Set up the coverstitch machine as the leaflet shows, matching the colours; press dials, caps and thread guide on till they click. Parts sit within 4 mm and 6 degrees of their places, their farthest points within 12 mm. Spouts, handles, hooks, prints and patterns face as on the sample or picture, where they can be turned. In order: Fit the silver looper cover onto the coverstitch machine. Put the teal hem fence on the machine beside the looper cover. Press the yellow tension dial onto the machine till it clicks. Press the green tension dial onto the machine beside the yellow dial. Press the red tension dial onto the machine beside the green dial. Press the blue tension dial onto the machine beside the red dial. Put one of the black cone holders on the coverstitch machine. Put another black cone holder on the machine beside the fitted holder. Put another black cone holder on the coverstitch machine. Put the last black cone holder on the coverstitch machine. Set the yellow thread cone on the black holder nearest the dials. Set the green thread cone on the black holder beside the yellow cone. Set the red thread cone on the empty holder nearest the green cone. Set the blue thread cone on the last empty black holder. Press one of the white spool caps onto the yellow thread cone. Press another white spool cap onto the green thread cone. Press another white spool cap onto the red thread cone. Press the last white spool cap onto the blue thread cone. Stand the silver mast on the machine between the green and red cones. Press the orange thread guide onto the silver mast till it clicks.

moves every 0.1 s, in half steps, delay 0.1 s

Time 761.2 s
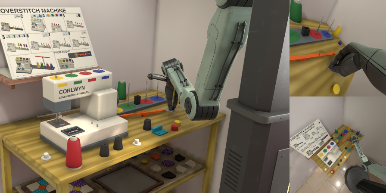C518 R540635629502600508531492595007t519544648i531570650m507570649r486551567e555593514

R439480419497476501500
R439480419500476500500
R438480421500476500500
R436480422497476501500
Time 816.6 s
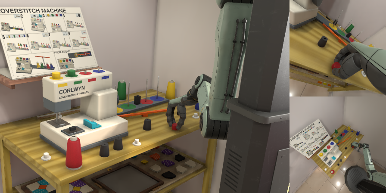C518 R545647601497600504442495581022t520535648i531575650m508576650r487550569e564599491

R475450491m500488495r500502499
R454438484t503526491i498486495
R437434477t503528491i498485495m499487495
R428436474t503528490
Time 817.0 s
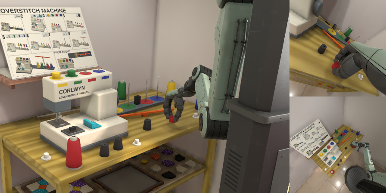C518 R539636599497600505442495581022t520535648i531575650m508576650r487552567e564599491

R423438474499502502500
R423438474
R425436475502500501500
R426434478
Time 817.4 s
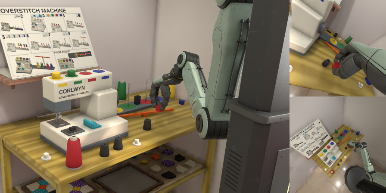C518 R523621593497600505443495582021t520535648i532574650m507576650r487552567e562599491

R426434478
R426434478
R425434479
R426434480499500502500
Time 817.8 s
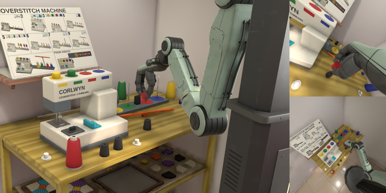C518 R506607588497600506443494582021t520535648i532574650m507576650r487552567e557598496

R425436479
R424438481
R420440484
R416442486
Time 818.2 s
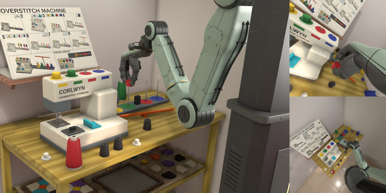C518 R489592583497600506443493582021t520535648i532574650m507576650r487552567e547595505

R414446490
R412450495
R407460499497498501500
R407470504
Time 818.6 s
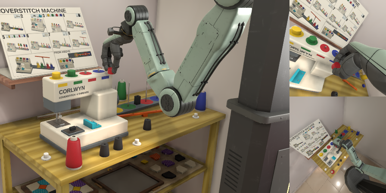C518 R467579581497600505443494582021t520535648i532574650m507576650r487552567e528586516

R417484507
R432494508
R452500508
R467502507
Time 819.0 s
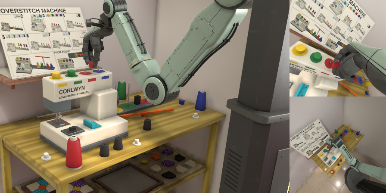C518 R450576582497600504442495582021t520535648i532574650m507576650r487552567e518580519

R481504506
R489504503
R495502502500500500500
hold
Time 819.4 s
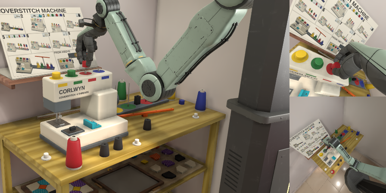C518 R446576583497600504442495582021t520535648i532574650m507576650r487552567e517579519

hold
R499508502
R497516501
R497518501
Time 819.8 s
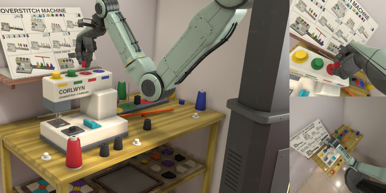C518 R445577584497600504442495582021t520535648i532574650m507576650r487552567e517579519

R497518501
R500518500i497485494m500487494
R500516500
R499518502
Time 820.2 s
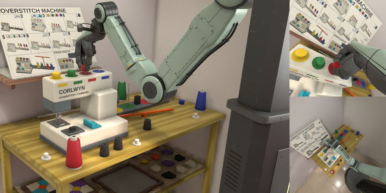C518 R445581584497600504442495582021t520535648i531574650m507576649r487552567e518581517

R497522501
R497522501
R499528502499500497500
R497534501497500496500
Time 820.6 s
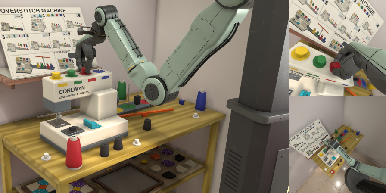C518 R445584584497600504443495582021t519534648i531573649m508575649r487552567e520582516

R497540501i498487496
R497542501496498498500
hold
hold
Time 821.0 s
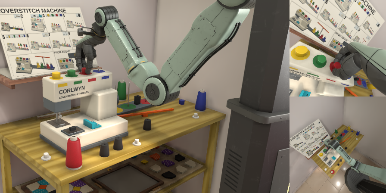C518 R445584584497600504442495582022t519534648i531573649m508575648r487552567e520582517

R497536501497500496500
R497524501
R497510501501500498500
R497500501
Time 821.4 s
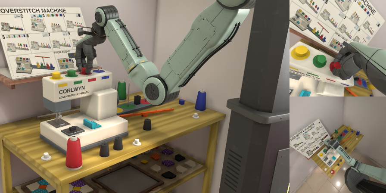C518 R445584584497600503442496582021t519534648i531573649m508576648r487552567e519581517

R498494499
R497492501502500501500
R497492501
hold
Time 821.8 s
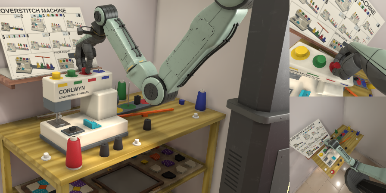C518 R445584584498600504442496582022t519534648i531573649m508575649r487552567e519582517

R497492501
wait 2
Rt501515496i499493498m500494498
Rt500501500i500500501m500499500
Rt500499500i500501500m500501500
hold
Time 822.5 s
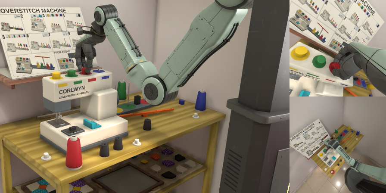C518 R445583584498600504442495582024t519532649i532574650m508576650r487552567e519581517

Rt500501499i500501499m500501499
Rt500501500i500502500m500501500
Rt501497499i500506500m500505500r500500501
Rt501493500i500511501m500509501r500498505
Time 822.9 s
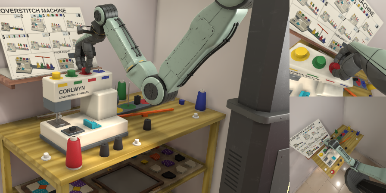C518 R445583584497600505442495582028t519530649i532576650m508578649r487552567e519581517

Rt501493500i499510500r500499506
Rt500497500m500505500r500499506
Rr500499506
Rt500501500i500501500r500498505
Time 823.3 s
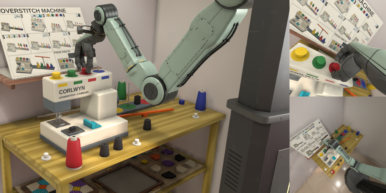C518 R445583584497600505442495582043t519524648i531586650m508586650r487550574e519581517

Rr500498504
hold
hold
Rr500500501
R501492498
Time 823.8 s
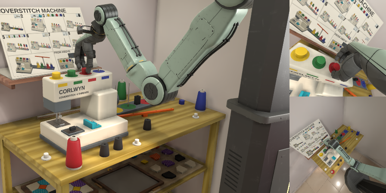C518 R445583584497600505442495582043t519525648i531587650m508587650r487548579e519581517

R501482498
R502474501
R503470504
R518474512500502500500t500498500i500502500m500502500
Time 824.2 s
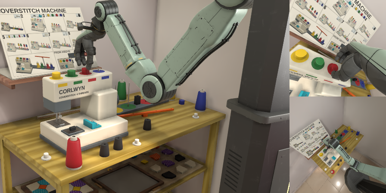C518 R445578584497600505442494582043t519525648i531587650m508587650r487548580e518580518

R543484526500506500500
R565498540500510500500
R581508549502512501500m500501500
R587518550502514501500
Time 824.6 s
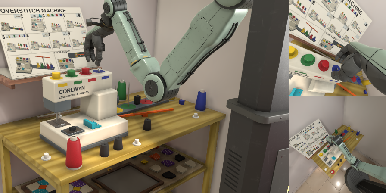C518 R456576591497600505447494585047t519523648i531589650m508589650r487548580e520580521

R585524549502514501500
R584528546500512500500
R585532544500512500500
R585536544502512501500
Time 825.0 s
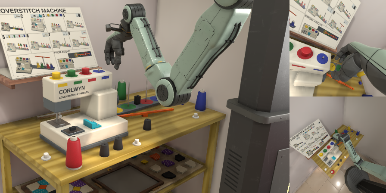C518 R475582601497600506456493589047t519523648i531589650m508589650r487548580e531584522

R583540543503514499500
R583540543503514499500
R582542542501512498500
R581542544501512498500
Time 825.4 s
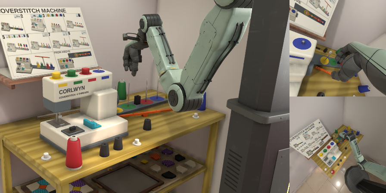C518 R494590611497600507465492593047t519523648i531589650m508589650r487548580e541588521

R581542544502512501500
R582546542502512501500
R581546540503512499500
R573542538503512499500
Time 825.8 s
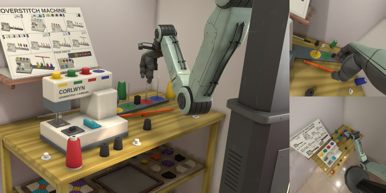C518 R512600621497600508473492596047t519523648i531589650m508589650r487548580e549590519

R561536531503510499500
R547528523501508498500
R531518515501506498500
R516508509
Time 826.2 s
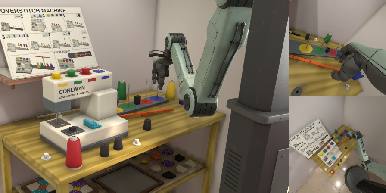C518 R525608627498600509480491598047t519523648i531589650m508589650r487548580e554591519

R505504503
hold
R500500500
hold
B504500504
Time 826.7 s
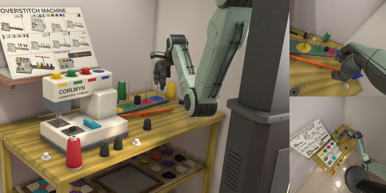C518 R526609628499600509481491598047t519523648i531589650m508589650r487548580e555591518

B515500515
B528501528
R493504505 B539501538
B542502541
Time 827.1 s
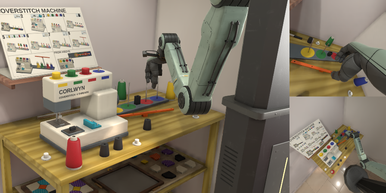C518 R512608632497599510475490596047t519523648i531589650m508589650r487548580e549591523

R496502502 B538501538
B528501527
B514500513
R508496496
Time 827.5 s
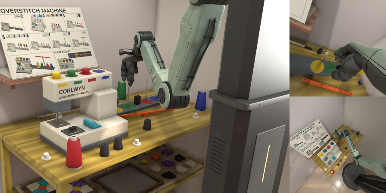C518 R486609638498600509465491593047t519523648i531589650m508589650r487548580e534591534

hold
hold
hold
hold
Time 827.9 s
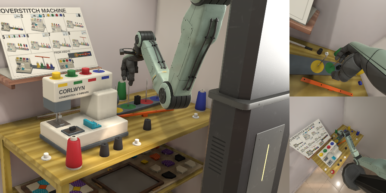C518 R488608638497600509465490593047t519523648i531589650m508589650r487548580e533591534

hold
hold
R517504508500502500500
R532510520500506500500
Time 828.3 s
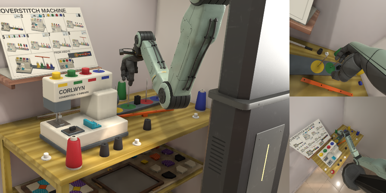C518 R489609638497600509466491594047t519523648i531589650m508589650r487548580e534591534

R550516534502508501500
R565522543502510501500
R576528549502512501500
R581530555503514500500
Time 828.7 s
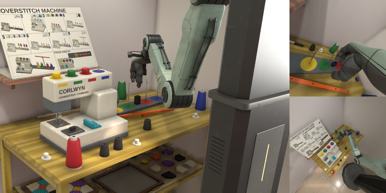C518 R500613646497599510472490595047t519523648i531589650m508589650r487548580e537591536

R584532558503514500500
R584534558503514500500
R581534558503514500500
R581534558503514500500
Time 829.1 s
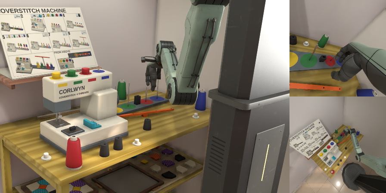C518 R519620659498599511482489598047t519523648i531589650m508589650r487548580e541590541

R583534559503514500500
R582536561503514500500
R580534560503514500500
R581534558503514500500
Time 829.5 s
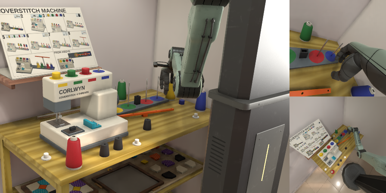C518 R540629674498599512494488599047t519523648i531589650m508589650r487548580e548584552

R581534558503514500500
R580534557504514498500
R565530553502512497500
R547526547501510498500
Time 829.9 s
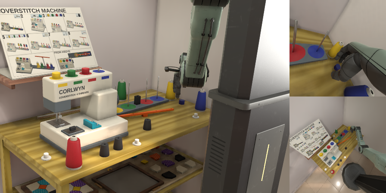C518 R555636685500599513503487599047t519523648i531589650m508589650r487548580e552578561

R529518538
R518512526501504498500
R508506516
R503504510503502500500
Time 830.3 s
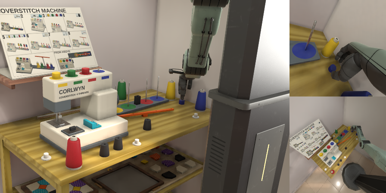C518 R562640693501599513507487599047t519523648i531589650m508589650r487548580e555568571

hold
R499502502
hold
hold
